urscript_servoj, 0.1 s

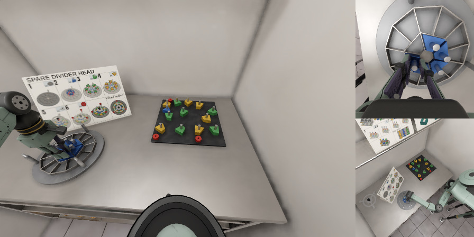R joints -103 99 82 87 81 98 98, 519 474 63, 0 0 -100, 99 11 0, 21. Torso joints 593. Base. Camera 239 -2 507, 73 -2 -68, -2 -100 0
servoj([-1.7904, 1.7325, 1.4368, 1.5226, 1.4151, 1.7118, 1.7075])
rq_move(211)
set_torso([0.593])
set_base([0.000, 0.000, 0.0000])

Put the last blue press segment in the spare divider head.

servoj([-1.7800, 1.7699, 1.4057, 1.4946, 1.3834, 1.7477, 1.7139])
